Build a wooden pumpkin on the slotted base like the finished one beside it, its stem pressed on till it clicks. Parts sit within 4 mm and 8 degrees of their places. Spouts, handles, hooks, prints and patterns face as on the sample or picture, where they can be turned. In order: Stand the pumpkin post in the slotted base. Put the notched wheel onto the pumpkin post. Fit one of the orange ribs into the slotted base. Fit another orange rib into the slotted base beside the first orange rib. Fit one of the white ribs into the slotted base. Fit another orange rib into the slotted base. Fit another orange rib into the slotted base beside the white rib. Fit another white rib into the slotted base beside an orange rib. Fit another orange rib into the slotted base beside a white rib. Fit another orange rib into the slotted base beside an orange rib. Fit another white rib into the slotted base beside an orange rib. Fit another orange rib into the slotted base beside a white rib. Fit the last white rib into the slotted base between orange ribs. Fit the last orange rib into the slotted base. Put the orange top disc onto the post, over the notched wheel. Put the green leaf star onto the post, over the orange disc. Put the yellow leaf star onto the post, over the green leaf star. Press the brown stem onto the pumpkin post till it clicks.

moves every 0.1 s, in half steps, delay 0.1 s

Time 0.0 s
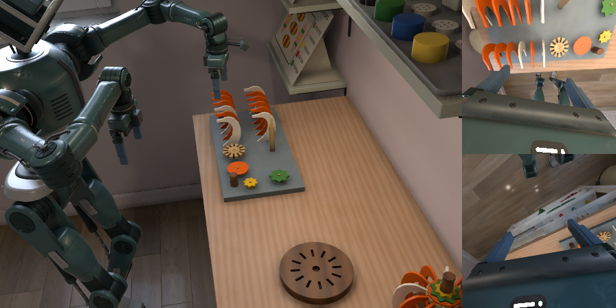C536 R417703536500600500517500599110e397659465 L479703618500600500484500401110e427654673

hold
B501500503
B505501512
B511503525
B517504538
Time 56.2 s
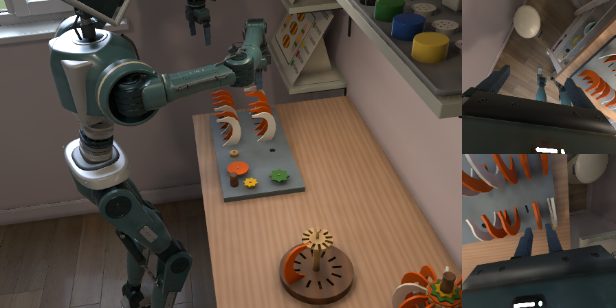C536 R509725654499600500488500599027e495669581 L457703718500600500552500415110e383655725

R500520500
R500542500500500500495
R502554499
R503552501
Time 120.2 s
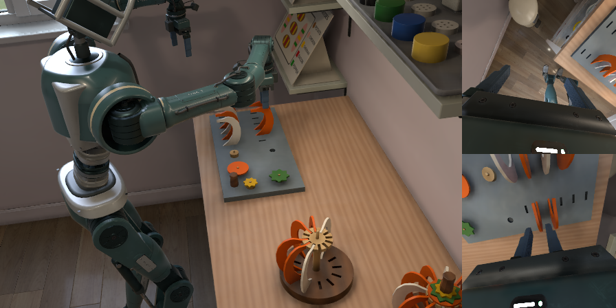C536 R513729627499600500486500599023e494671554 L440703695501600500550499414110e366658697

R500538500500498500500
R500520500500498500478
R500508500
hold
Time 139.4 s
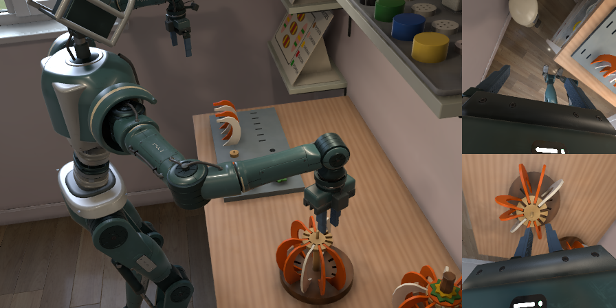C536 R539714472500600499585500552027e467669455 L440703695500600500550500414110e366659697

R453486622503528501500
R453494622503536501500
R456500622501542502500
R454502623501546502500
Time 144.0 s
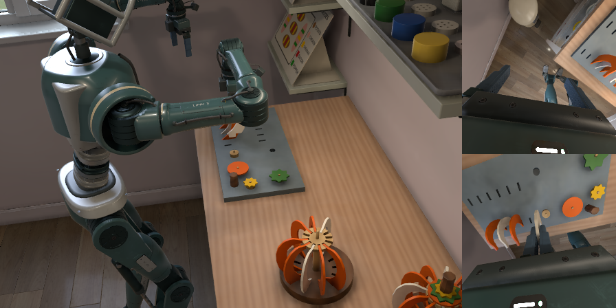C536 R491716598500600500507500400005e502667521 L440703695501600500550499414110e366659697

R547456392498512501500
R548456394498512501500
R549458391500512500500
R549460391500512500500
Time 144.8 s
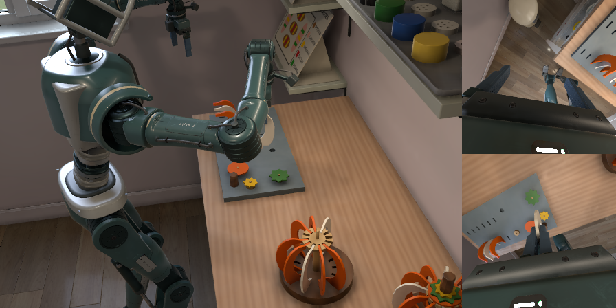C536 R510699555499600500490500400005e493664485 L440703695501600500550499414110e366659697

R550468388499514498500
R550470388499514498500
R550472388498516501500
R550474388498516501500
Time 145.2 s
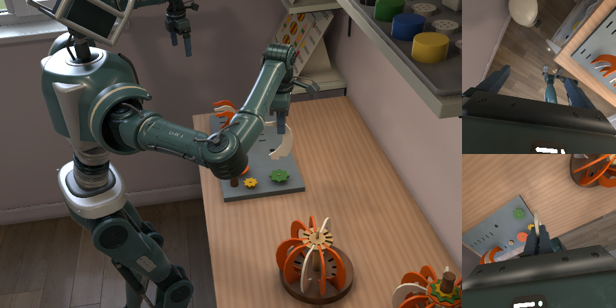C536 R521692531500600501480501402005e485665472 L440703695501600500550499414110e366659697

R550478388499514498500
R549480386499514498500e477494478
R551484385499514498500e480484483
R551486385499512498500e485482488
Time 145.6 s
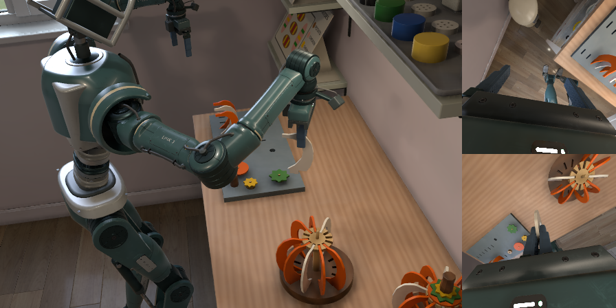C536 R533687504499600501468501405005e478663465 L440703695501600500550499414110e366659697

R551492385499512498500
R551500385497512499500
R552514387497512499500
R552528392497510499500
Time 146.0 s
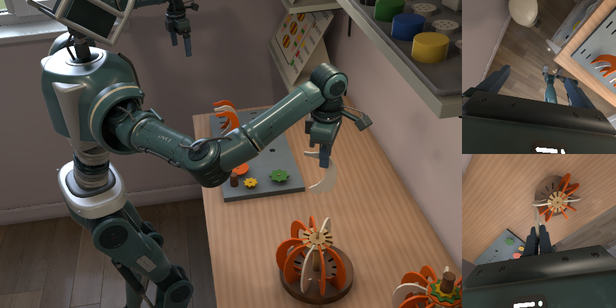C536 R544686480499600501460501408005e478662465 L440703695501600500550499414110e366659697

R545552404497510499500
R538578421497508499500
R524602451497506499500
R513618482
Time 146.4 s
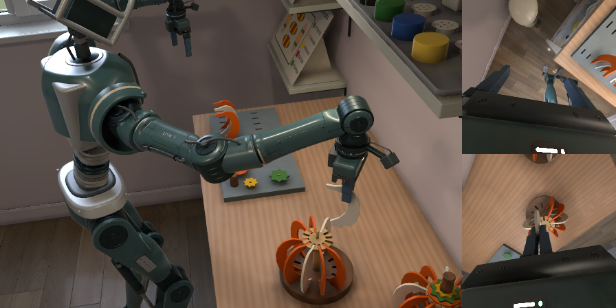C536 R552696463499600501454501411005e481662467 L440703695501600500550499414110e366659697

R505624497499502498500
R503620501
R501592502
R501560502
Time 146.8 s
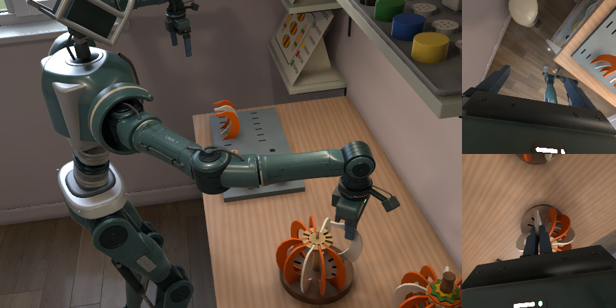C536 R553724460499600501453500412005e479670465 L440703695501600500550499414110e366659697

R501530502
hold
hold
R500498500
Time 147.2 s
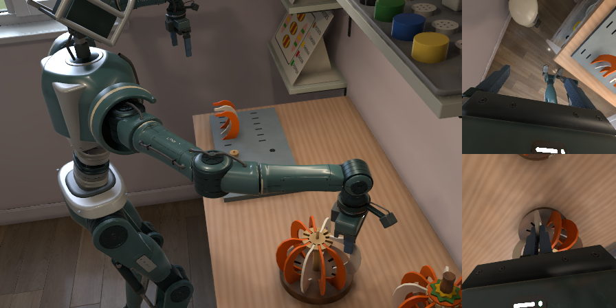C536 R553729461500600501453500412005e479671465 L440703695501600500550499414110e366659697

hold
R496500502
R491502505
R491504505
R493508504
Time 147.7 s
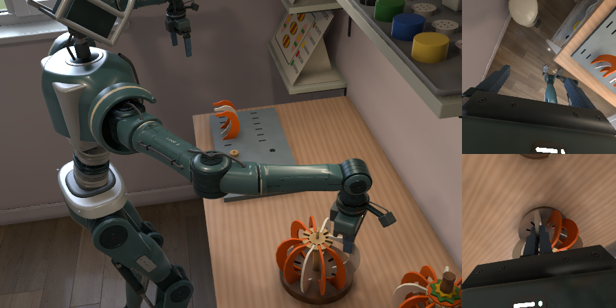C536 R552730461500600501453500412005e478671464 L440703695501600500550499414110e366659697

R496510502
R498510501
R500510500
R500514500
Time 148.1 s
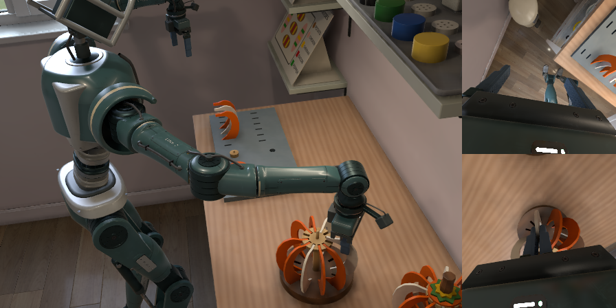C536 R551732461499600501453500412005e477671463 L440703695501600500550499414110e366659697

R500514500
R500512500
R500510500
R500508500
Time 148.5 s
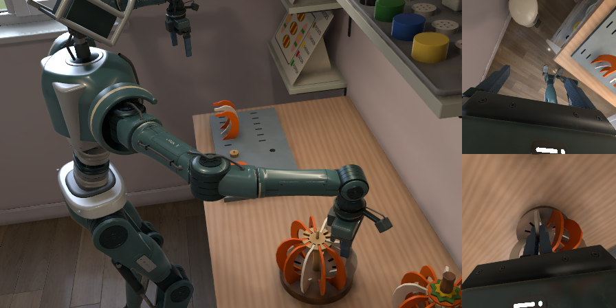C536 R551734461500600501453500412005e477672464 L440703695501600500550499414110e366659697

hold
R500502500
hold
hold
R500500500500500500515
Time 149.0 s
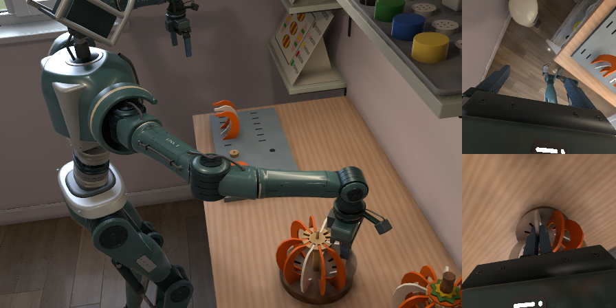C536 R551735461500600501453500412005e477672464 L440703695501600500550499414110e366659697

hold
hold
hold
R500488500
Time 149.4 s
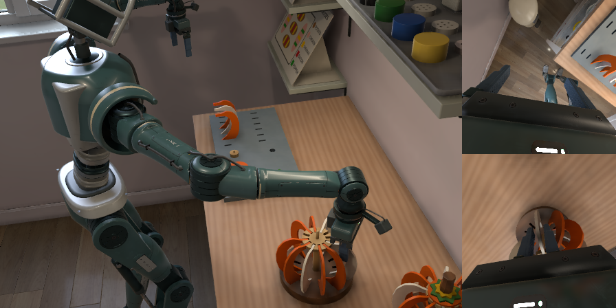C536 R551735461500600501453500412020e477672464 L440703695501600500550499414110e366659697

R500468500
R496440509500498500507
R491412523
R479416551500496500500
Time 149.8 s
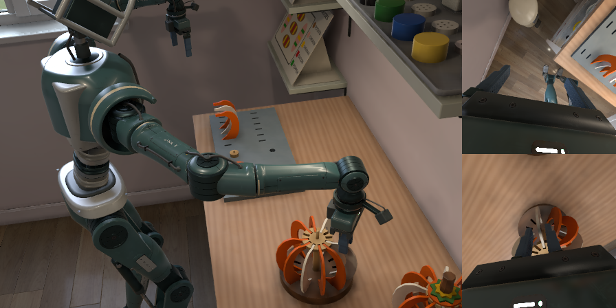C536 R551726463500600501453500412027e477671463 L440703695501600500550500414110e366659697

R464446587500494500500
R455476612500490500500
R450490621501488502500
R448498624501488502500
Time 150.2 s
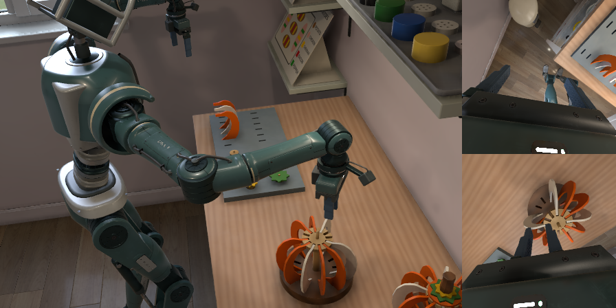C536 R542715484500600500459500409027e472669459 L440703695501600500550499414110e366659697

R448500624501488502500
R449502623501486502500e515492512 Le499500498
R449506623501486502500
R450506625503486501500
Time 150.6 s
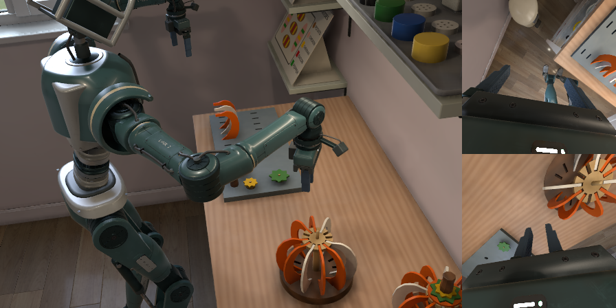C536 R532715507500600500467500406027e473669460 L440703695501600500550500414110e366659697

R448508624501484502500
R447506623501484502500
R449508622501484502500
R449508623501484502500e552486565
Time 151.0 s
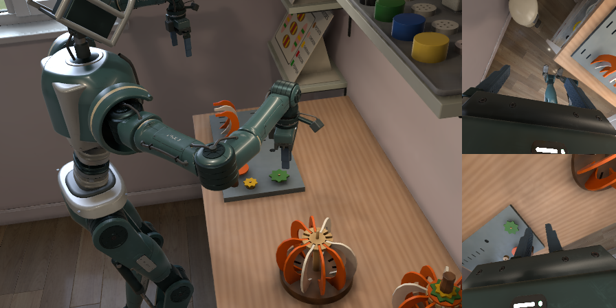C536 R520717535500600500479500402027e484667470 L440703695501600500550500414110e366659697

R449510623500484500500
R450508621502486499500
R449510622503486501500
R449510622501484502500
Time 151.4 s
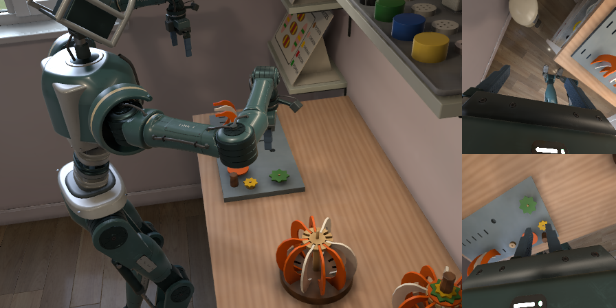C536 R510719558500600500489500401027e492665483 L440703695501600500550500414110e366659697

R449510622500484500500
R450510621500486500500
R450510621500488500500e522496619
R450512621502488499500e512496618
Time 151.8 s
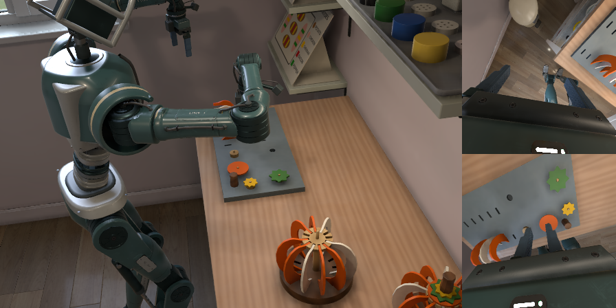C536 R499721583499600499500499400027e501665506 L440703695501600500550500414110e366659697

R450512621502488499500e501500623
R449512619500488500500
R449512619500488500500
R454510603502490499500
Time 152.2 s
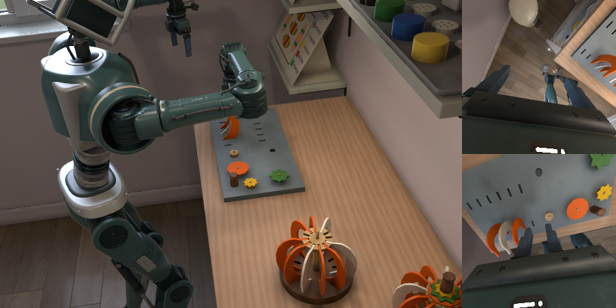C536 R489723609500600499508499400027e501665532 L440703695500600500550500414110e366658697

R467508576502494499500
R484504542
R495502516
R500500504
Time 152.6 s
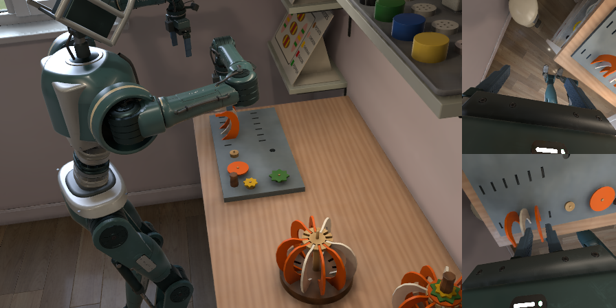C536 R482725623500600499512499401027e496667550 L440703695501600500550500414110e366658697

hold
hold
R502520499
R502540499500500500495
R502552499
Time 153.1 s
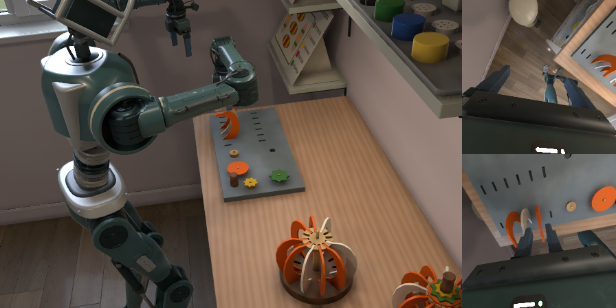C536 R483727623500600499512499401025e496669550 L440703695501600500550499414110e366658697

R500550500
R499538498
R500522500500498500478
hold
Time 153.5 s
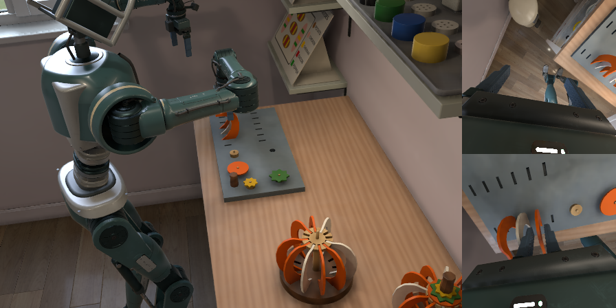C536 R483736623500600499512499401022e496672550 L440703695501600500550499414110e366658697

hold
hold
R500496500
R500478500
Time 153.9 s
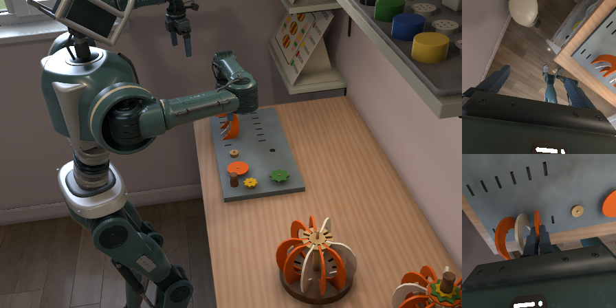C536 R483737623500600499513499401005e496673550 L440703695501600500550499414110e366658697

R501454497
R509426482500502500500
R518410461
R533418429
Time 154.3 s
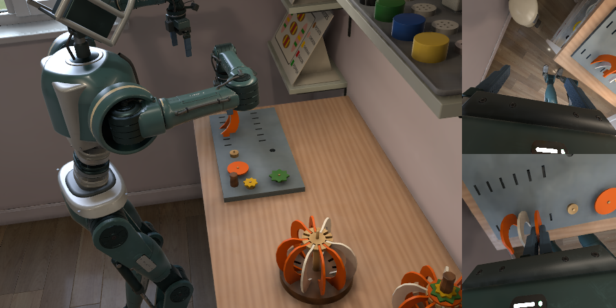C536 R483728622500600499512499401005e497668548 L440703695501600500550499414110e366658697

R545438404
R551454390501502502500
R554462388
R553466386498502501500
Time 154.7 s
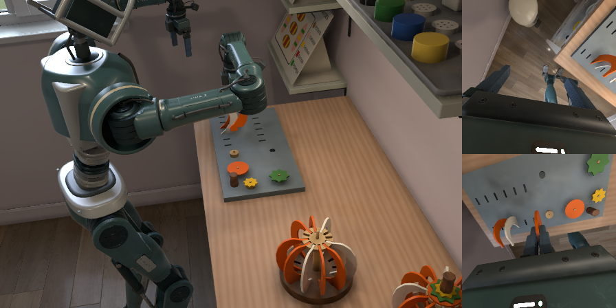C536 R492714604500600500511500401005e501662529 L440703695501600500550499414110e366658697

R553468386e491486392
R554470384
R555472385500502500500
R555472385
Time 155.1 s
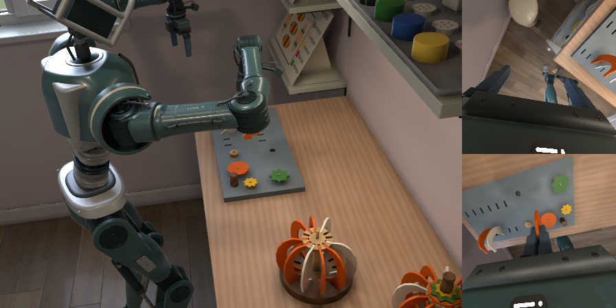C536 R503707579500600500510500401005e500660505 L440703695501600500550499414110e366659697

R555474385500502500500
R554476384497504499500
R554478384
R554480384500502500500
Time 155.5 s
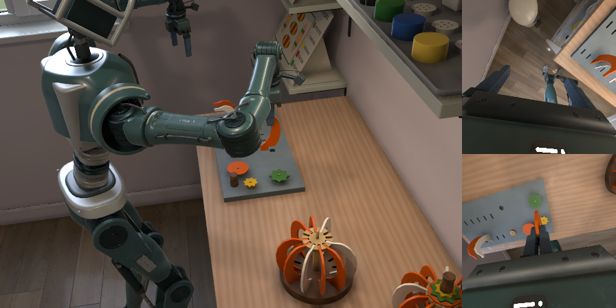C536 R515701555500600500509500400005e493661485 L440703695501600500550499414110e366659697

R556482383500502500500
R556482383
R554484384499502498500e468500460
R554486384
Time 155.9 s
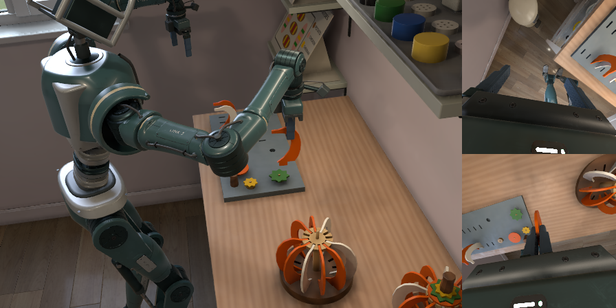C536 R527697531499600501507501400005e485663472 L440703695501600500550499414110e366659697

R556488383499502498500
R556492383
R554496384498502501500
R554500384
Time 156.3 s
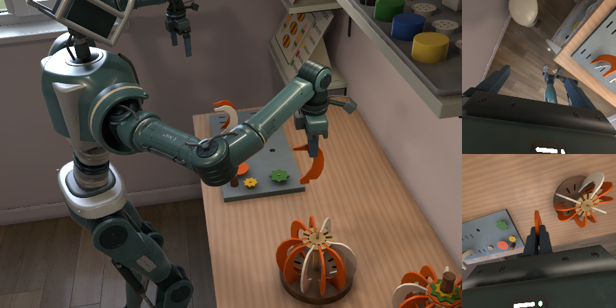C536 R540694503500600501506501400005e480664466 L440703695501600500550499414110e366659697

R556504383499502498500
R555514385
R553532393497502499500
R538568426
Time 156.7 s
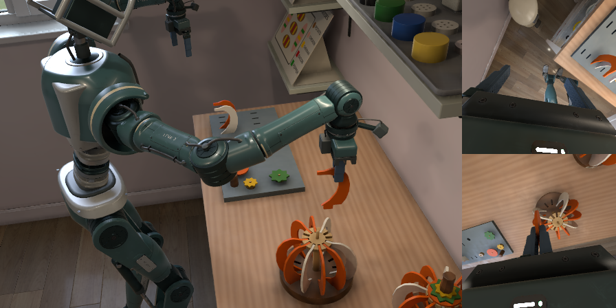C536 R550695481499600502504502400005e481664467 L440703695501600500550499414110e366659697

R523602461
R510622484
R504622495e490522489 Le500502500
R501598502
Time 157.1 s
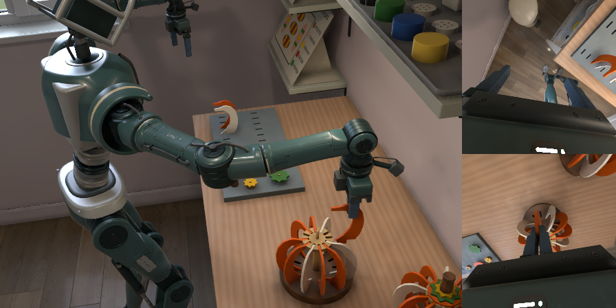C536 R556714470499600500504501400005e482668468 L440703695501600500550499414110e366659697

R501564502
R501532502
hold
hold
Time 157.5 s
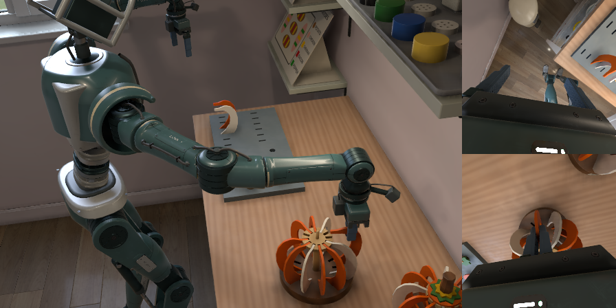C536 R556730471500600501504501400005e481670468 L440703695500600500550499414110e366659697

hold
hold
R495500498
R490500498
R488504499
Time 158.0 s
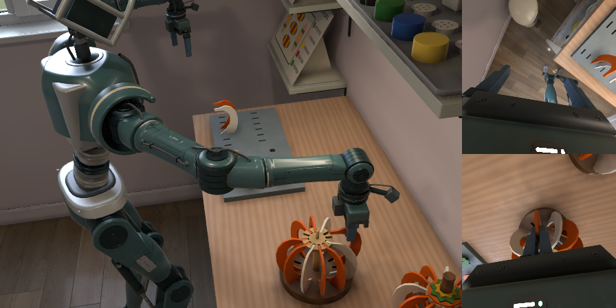C536 R555730470500600501504501400005e480670467 L440703695501600500550499414110e366659697

R491508500
R496510500
R498508501
R500510500
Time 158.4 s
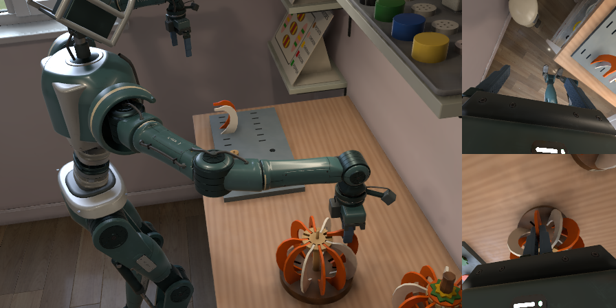C536 R554731470500600501504501400005e479671466 L440703695501600500550499414110e366659697

R500514500
R500514500
R500512500
R500510500
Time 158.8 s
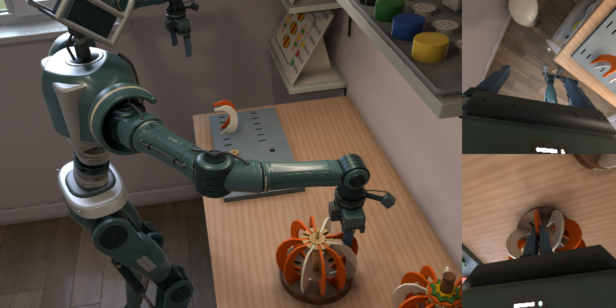C536 R554734470499600501504501400005e480671466 L440703695501600500550499414110e366659697

R500508500
R500506500
hold
hold
R500502500500500500515
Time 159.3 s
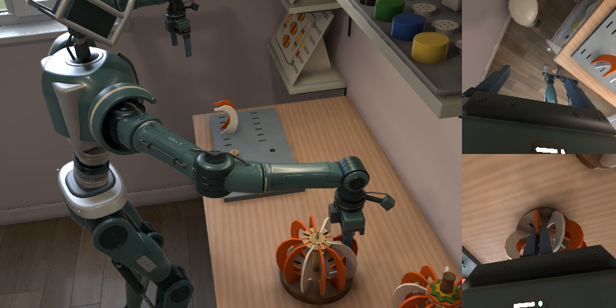C536 R554735470500600501504501400005e480672466 L440703695501600500550499414110e366659697

hold
hold
hold
hold
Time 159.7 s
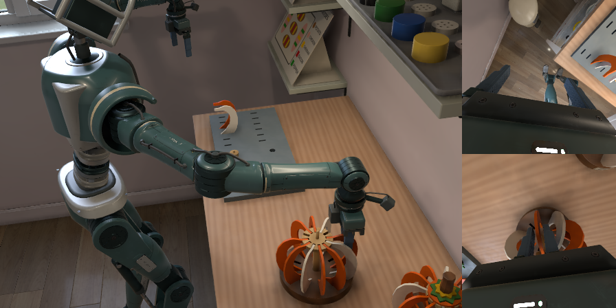C536 R554736471500600501504501400020e480672466 L440703695501600500550499414110e366659697

hold
R500488500
R500466500
R498436505500496500507
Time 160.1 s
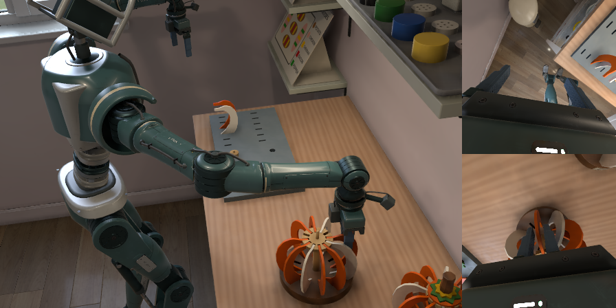C536 R554732470500600501504501400020e479671466 L440703695501600500550499414110e366659697

R494406514500490500500
R482406543500478500500
R467432578500464500500
R455462605500452500500
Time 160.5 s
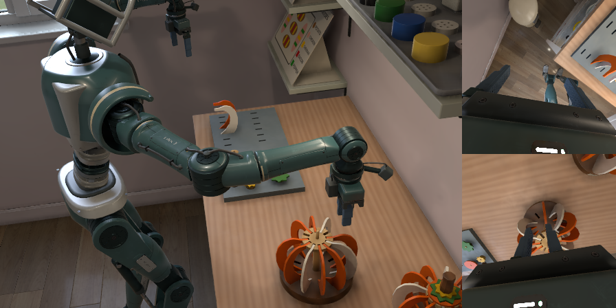C536 R551716477500600501515501401027e478668464 L440703695501600500550499414110e366659697

R450480616500446500500
R448492617501442502500
R448498617501438502500
R451502618501434502500
